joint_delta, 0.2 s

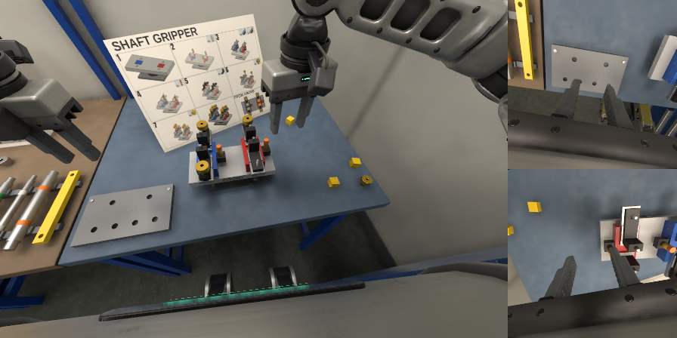R joints 92 35 -78 110 96 -102 61, 394 -107 181, 0 1 -100, -25 97 1, 50. L joints 101 72 -85 124 -78 101 -126, 344 284 187, 0 0 -100, 2 -100 0, 36. Torso joints 380. Base. Head -6 54. Camera 112 -7 423, 58 -6 -81, -10 -100 0

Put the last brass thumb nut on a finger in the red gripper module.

R478600502567493504389500 L500500500500499500500500 B500500500 E500499
